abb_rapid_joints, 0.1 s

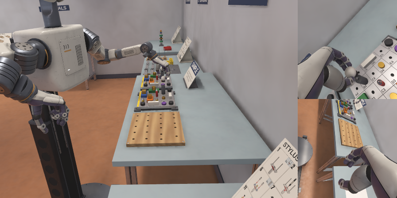R joints 62 113 -65 125 133 -67 -71, 294 -381 255, 0 1 -100, 26 97 1, 39, tips 15 20 124, 24 74 126, 6 74 125, -10 40 66, -22 39 59. L joints -34 56 41 113 63 -64 2, 406 528 132, 3 0 -100, -100 -6 -2, 22, tips 15 -28 124, 23 -67 125, 6 -65 125, -10 -43 56, -22 -42 51. Torso joints 793. Base. Camera 792 -872 589, -31 87 -39, 95 31 -5
T_ROB_R: MoveAbsJ [61.8,113.4,-65.4,125.4,133.3,-66.9,-70.9], vmax, fine, tool0;
T_ROB_R: g_MoveTo 39.5;
T_ROB_R: Set_thumb [15.2,19.6,124.2];
T_ROB_R: Set_index [24.0,74.1,125.6];
T_ROB_R: Set_middle [6.5,73.9,125.0];
T_ROB_R: Set_ring [-10.0,40.2,66.1];
T_ROB_R: Set_little [-21.6,39.5,59.4];
T_ROB_L: MoveAbsJ [-33.7,55.7,40.8,112.8,63.4,-63.6,2.3], vmax, fine, tool0;
T_ROB_L: g_MoveTo 22.5;
T_ROB_L: Set_thumb [15.2,-28.5,123.9];
T_ROB_L: Set_index [23.3,-67.3,124.7];
T_ROB_L: Set_middle [5.7,-64.7,125.3];
T_ROB_L: Set_ring [-10.1,-43.2,55.7];
T_ROB_L: Set_little [-21.8,-41.6,50.6];
Set_torso [792.6];
Set_base [0.0,0.0,0.0];

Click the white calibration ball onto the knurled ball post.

T_ROB_R: Set_thumb [15.3,19.5,124.2];
T_ROB_R: Set_index [23.3,74.1,125.7];
T_ROB_R: Set_middle [6.6,74.5,124.9];
T_ROB_R: Set_ring [-10.1,40.2,66.2];
T_ROB_R: Set_little [-21.4,39.7,59.1];
T_ROB_L: MoveAbsJ [-34.2,54.9,40.1,111.0,64.8,-62.1,-1.8], vmax, fine, tool0;
T_ROB_L: g_MoveTo 7.5;
T_ROB_L: Set_thumb [17.1,-55.9,113.8];
T_ROB_L: Set_index [21.9,-56.1,121.6];
T_ROB_L: Set_middle [5.3,-48.7,118.3];
T_ROB_L: Set_ring [-10.2,-43.5,55.6];
T_ROB_L: Set_little [-21.1,-40.8,51.4];
